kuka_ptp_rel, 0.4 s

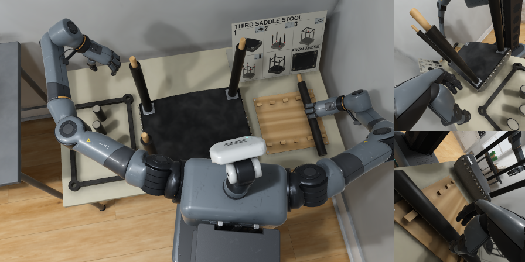R joints 59 73 -113 65 -5 55 20, 519 -388 69, 31 8 -95, -25 97 0, 47, tips 16 15 124, 26 78 125, 6 79 125, -15 79 121. L joints 42 82 -35 56 -64 101 76, 507 490 348, 0 11 -99, 0 99 11, 51, tips 17 -13 124, 27 -80 125, 6 -81 125, -16 -81 121. Torso joints 475. Base. Camera -149 85 1550, 34 3 -94, 8 -100 0

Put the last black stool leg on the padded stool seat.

R: PTP_REL {A1 -0.40, A2 -0.73, A3 0.08, A4 -0.94, A5 0.31, A6 0.17, A7 -0.24}
R: GRIP(47.6)
L: PTP_REL {A1 0.05, A2 -0.03, A3 -0.02, A4 -0.04, A5 -0.03, A6 0.02, A7 0.01}
L: GRIP(51.3)
